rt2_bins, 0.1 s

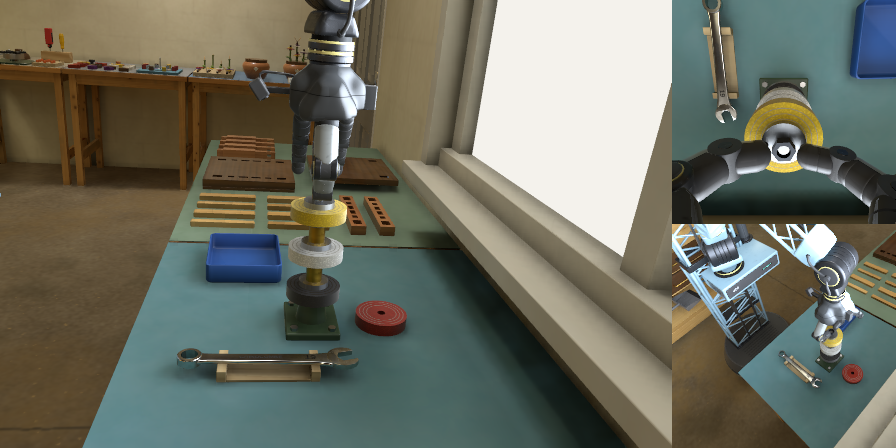R 700 0 212, 0 0 -100, 5 100 0, 21, tips 0 -23 157, 30 116 164, 0 21 160, -30 115 164. Camera 617 -749 441, 14 93 -34, 99 -12 8

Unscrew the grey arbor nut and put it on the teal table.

0 128 128 128 128 129 91 219 128 128 128 128 129 127 128 128 128 128 128 128
